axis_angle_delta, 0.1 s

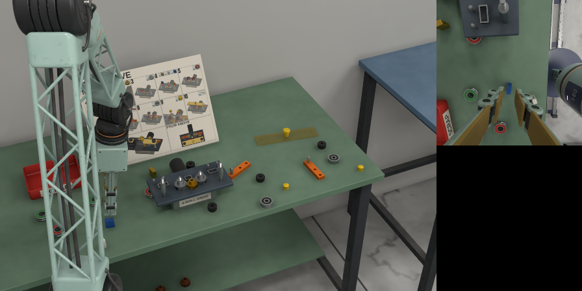R 449 -134 89, 3 16 -99, -98 18 0, 28. Base. Camera -893 1 1298, 75 -26 -61, -36 -93 -4

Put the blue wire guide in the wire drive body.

position: 0.0 0.0 -1.9; rotation: 0.81 -0.52 -0.26 1.0
base: 0.0 0.0 0.0
